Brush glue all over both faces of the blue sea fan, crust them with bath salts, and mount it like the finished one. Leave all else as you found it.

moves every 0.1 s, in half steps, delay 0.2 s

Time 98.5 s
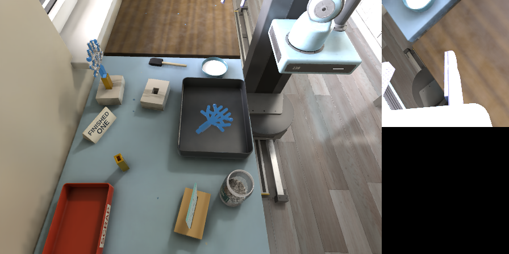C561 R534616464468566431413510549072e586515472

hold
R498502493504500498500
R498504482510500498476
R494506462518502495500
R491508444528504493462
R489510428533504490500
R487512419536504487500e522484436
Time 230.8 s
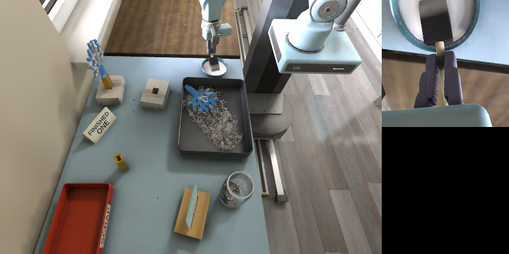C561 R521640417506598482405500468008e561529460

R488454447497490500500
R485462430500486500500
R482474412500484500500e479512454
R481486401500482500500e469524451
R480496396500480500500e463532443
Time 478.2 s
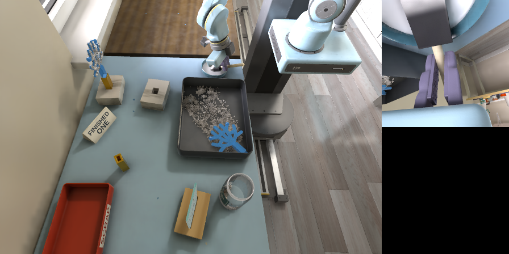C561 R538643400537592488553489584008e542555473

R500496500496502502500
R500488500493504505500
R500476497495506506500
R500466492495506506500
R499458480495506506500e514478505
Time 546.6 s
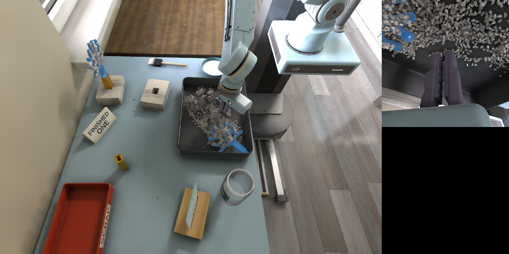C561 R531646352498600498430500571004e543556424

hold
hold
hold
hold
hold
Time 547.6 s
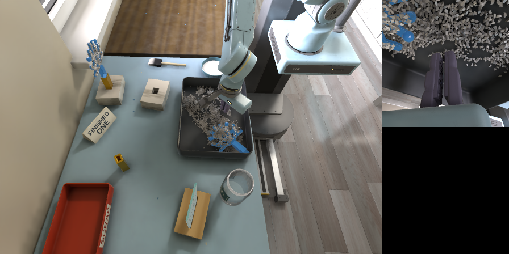C561 R531646352498600498430500571004e543556424

hold
hold
hold
hold
hold
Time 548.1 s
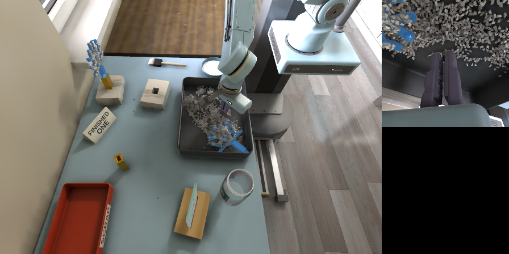C561 R531646352498600498430500571004e543556424

hold
hold
hold
hold
hold
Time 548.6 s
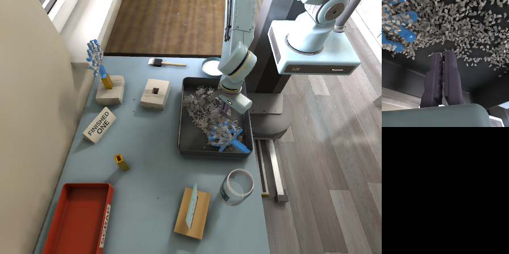C561 R531646352498600498430500571004e543556424

hold
hold
hold
hold
hold
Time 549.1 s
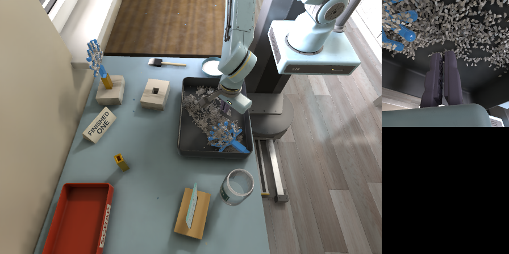C561 R531646352498600498430500571004e543556424

hold
hold
hold
hold
hold
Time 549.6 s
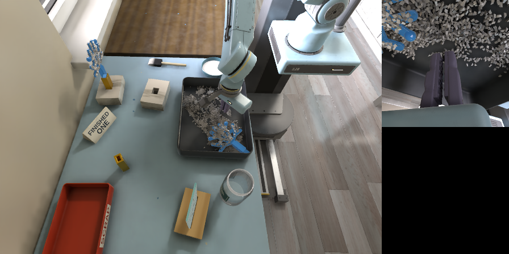C561 R531646352498600498430500571004e543556424

hold
hold
hold
hold
hold
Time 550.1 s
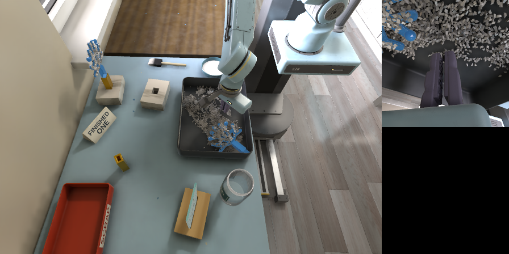C561 R531646352498600498430500571004e543556424

hold
hold
hold
hold
hold
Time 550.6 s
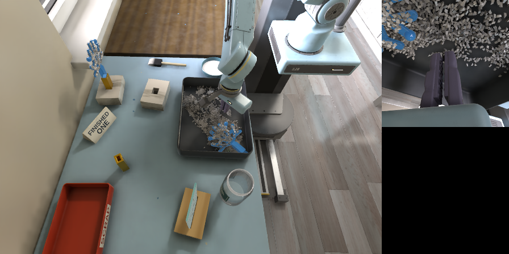C561 R531646352498600498430500571004e543556424

hold
hold
hold
hold
hold
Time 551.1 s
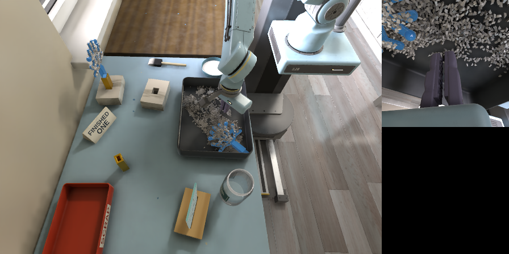C561 R531646352498600498430500571004e543556424

hold
hold
hold
hold
hold
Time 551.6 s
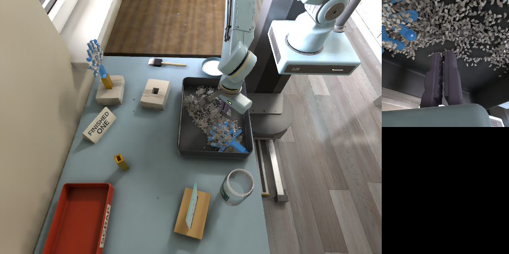C561 R531646352498600498430500571004e543556424

hold
hold
hold
hold
hold
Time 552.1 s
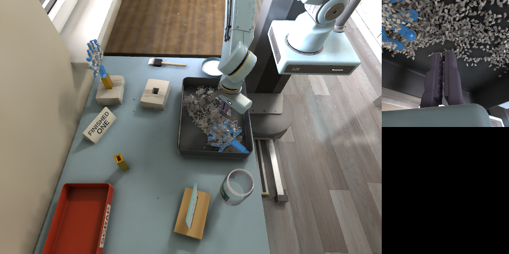C561 R531646352498600498430500571004e543556424

hold
hold
hold
hold
hold
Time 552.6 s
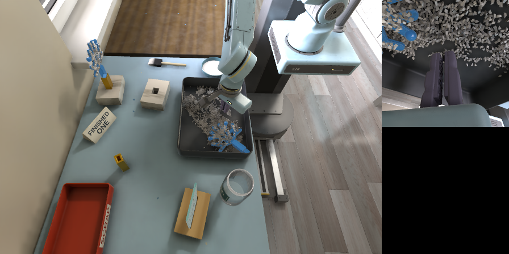C561 R531646352498600498430500571004e543556424

hold
hold
hold
hold
hold
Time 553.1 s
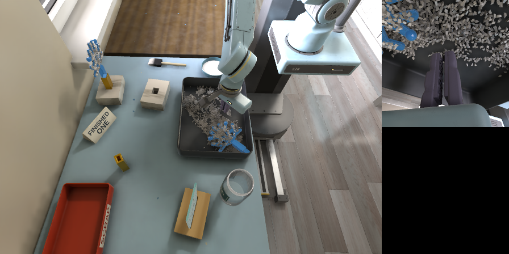C561 R531646352498600498430500571004e543556424

hold
hold
hold
hold
hold
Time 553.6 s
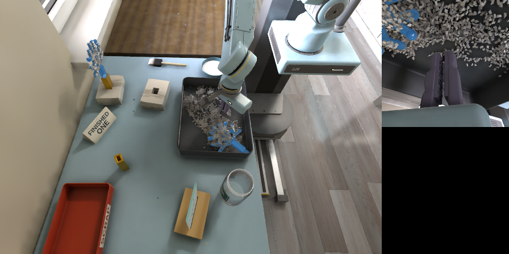C561 R531646352498600498430500571004e543556424

hold
hold
hold
hold
hold
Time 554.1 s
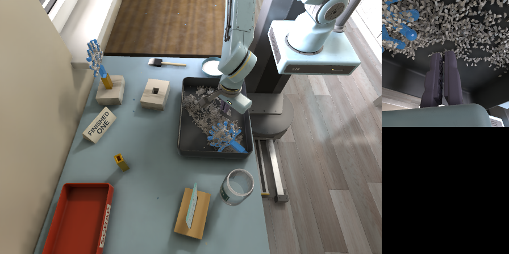C561 R531646352498600498430500571004e543556424

hold
hold
hold
hold
hold
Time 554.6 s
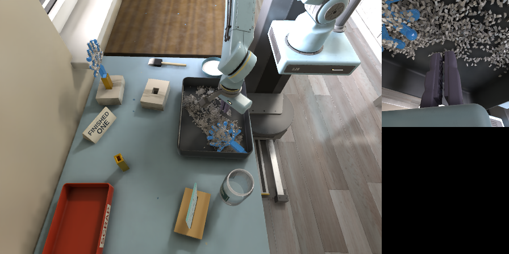C561 R531646352498600498430500571004e543556424

hold
hold
hold
hold
hold
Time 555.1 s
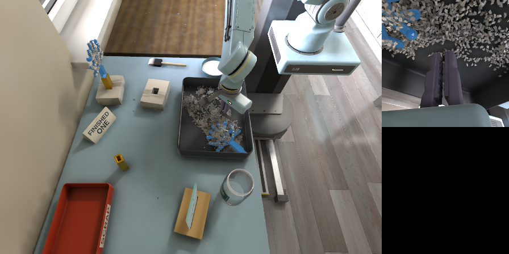C561 R531646352498600498430500571004e543556424

hold
hold
hold
hold
hold
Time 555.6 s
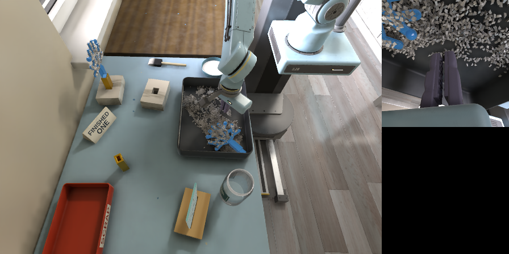C561 R531646352498600498430500571004e543556424

R502500491
R506500481
R511502470500498500500
R514500457
R515500447500498500500
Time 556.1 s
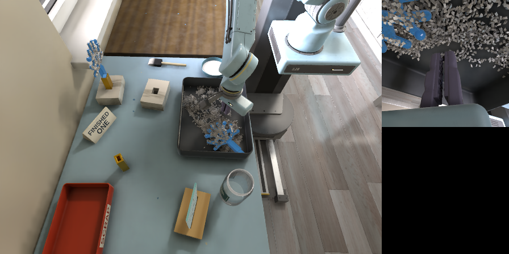C561 R532646349498600498430500571004e543556422

R517500445
R516502452500498500500
R513504458
R508504473
R505502486
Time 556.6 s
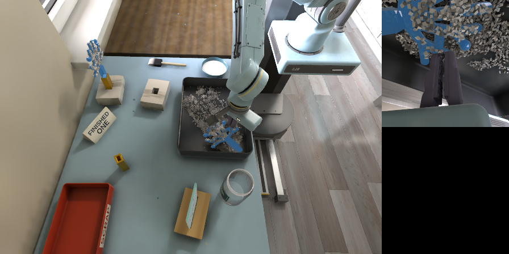C561 R537647335498600498428500570004e546560409

R502500494500498500500
Re496506502
hold
hold
hold
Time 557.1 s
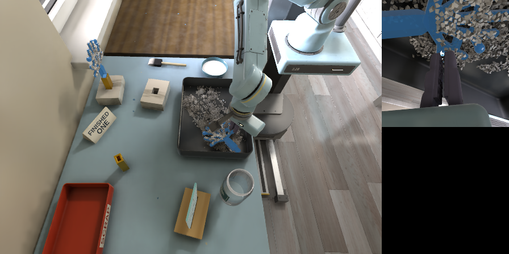C561 R538647333498600498427500569004e546561408

hold
hold
hold
hold
hold
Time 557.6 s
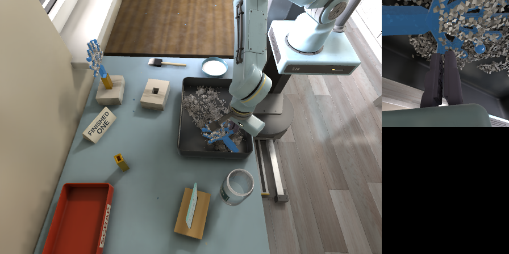C561 R538647333498600498428500569004e546561408

hold
hold
R500500500500500500516
hold
hold
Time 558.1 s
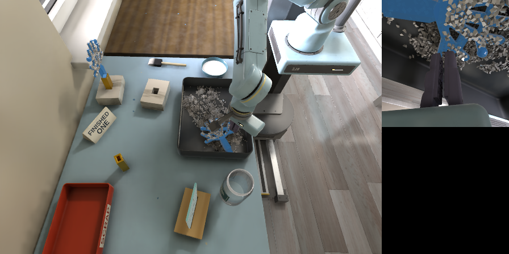C561 R538647333498600498428500569004e546561408

hold
hold
hold
hold
hold
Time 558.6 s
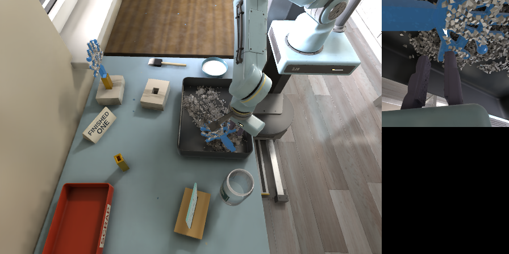C561 R538647333498600498428500569020e546561408

hold
hold
hold
hold
hold
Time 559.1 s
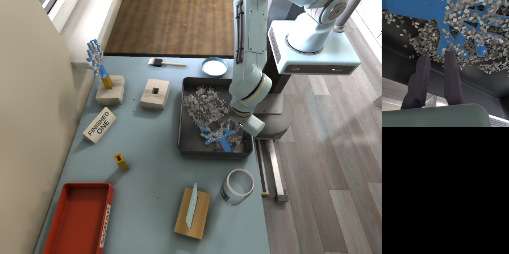C561 R538647333498600498428500569020e546561408

hold
hold
hold
hold
hold
hold
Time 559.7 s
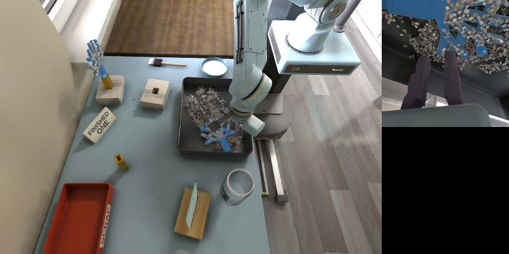C561 R538647333498600498428500569020e546561408

hold
R500494500
R499484501
R495470503499502501500
R486460506496504504513
R471450514492510509500
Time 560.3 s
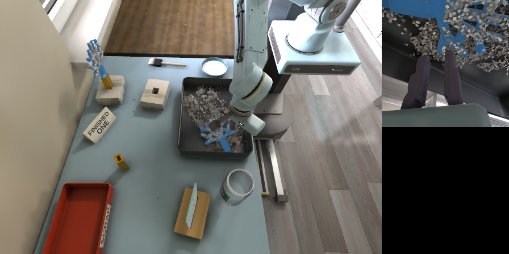C561 R538645333498600498428500569020e547559409

R455448524489514512520
R434448535486520519500
R419450543482526524500e505460558
R412452548482528527500e506464559
R407452551483528528500e511464550
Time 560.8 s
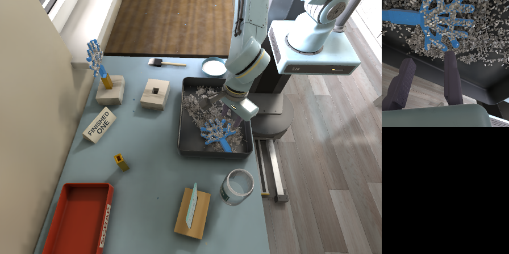C561 R525631339485598489438499578040e549549421

R405452552483528531500e517464542
R405452552485528532500e518468534
R407452554488528532500
R411452552488528532500
R421456547490526529500
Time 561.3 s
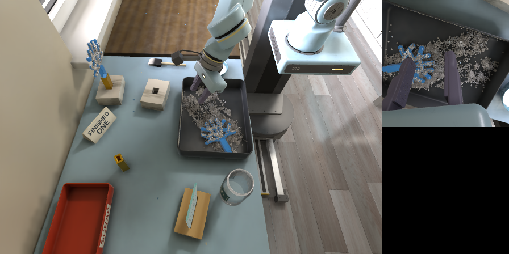C561 R502619352458589482459499591040e552541430

R436466536493520523500
R453476525495514517500
R471484517498508511500e500500503
R486492509500504506500
hold
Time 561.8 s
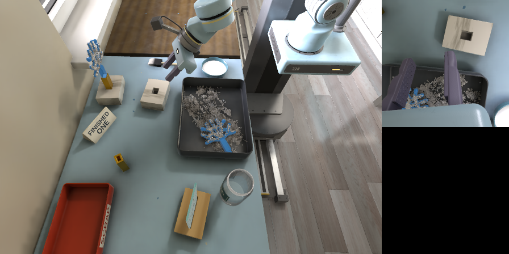C561 R483609363435575486479500598040e555537432

hold
hold
B501500500
B507500500
B518500500
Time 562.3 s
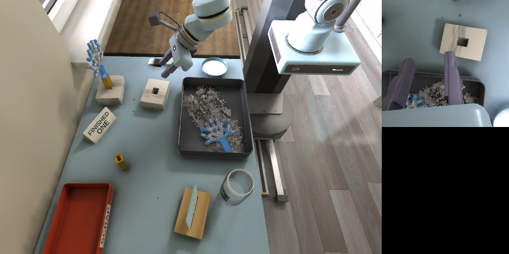C561 R481608364433573487481500598040e555537433

B531500500
B543500500
B551500500
B557500500
B560499500
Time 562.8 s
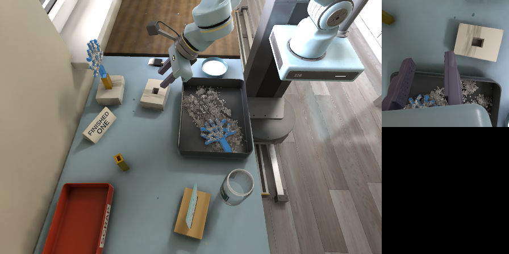C561 R481608349433573487480500598040e555537415

B560499499
B556500499
B550500500
B541500500
R499500501 B531500500
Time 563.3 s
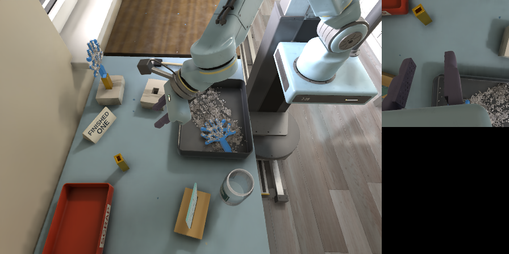C561 R480608320433573487481500598040e554537389

B518500500
hold
hold
hold
hold
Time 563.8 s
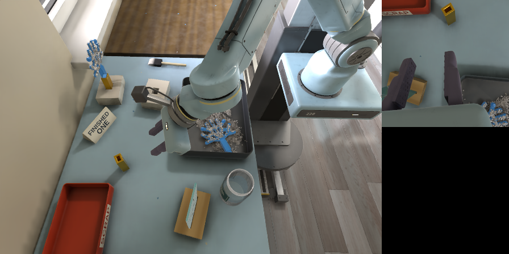C561 R480608305433573487481500598040e554537375

hold
hold
R489508501500502500500
R472516502499506501500
R451528504500512503500
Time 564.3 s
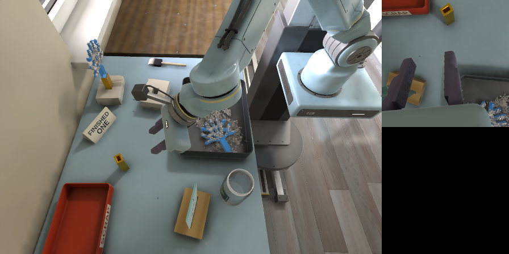C561 R480608306433573487481500598040e554537375

R435538504499516504500
R425548503499518504500
R422554506500518506500e456572469
R437552505500514506500
R456544504500510503500
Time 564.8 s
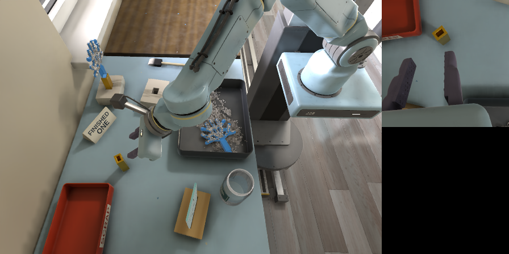C561 R462619307430571497496500600040e545551367

R477528501
R492518500
R497510500
hold
hold
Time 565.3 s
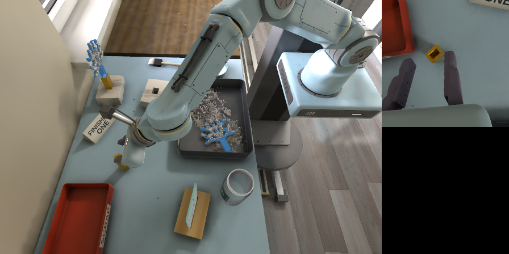C561 R455627307429570500500500600040e541559364

hold
R500500500500496500500
R499500499499488501504
R494498500499478501500
R492500500500470500500
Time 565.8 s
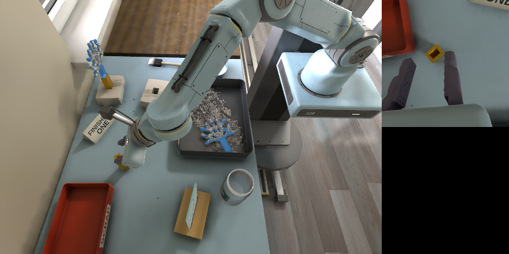C561 R455627307428570497496500600040e541559365

R490500499500460500500
R490502499500454500500e481514558
R490500499500458500500e481520555
R493500499500466500500
R496500499500474500500
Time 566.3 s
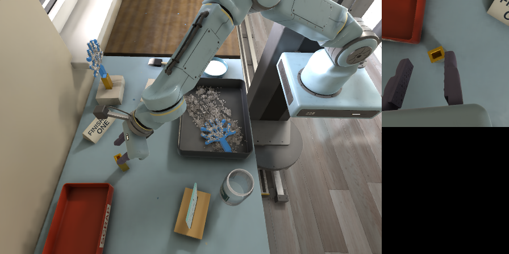C561 R453627307433570475465500594044e538560375

R496500502499482499500
hold
hold
hold
hold
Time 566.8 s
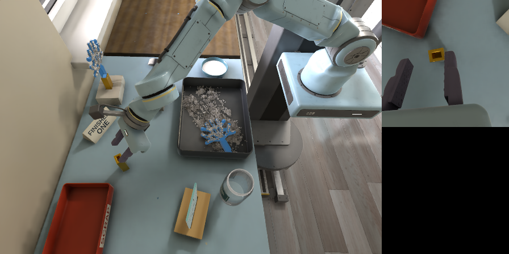C561 R452627306438570463449500586044e535564382

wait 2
R499508499
R496518496500500500496
R493532493
R494542492
R492544491
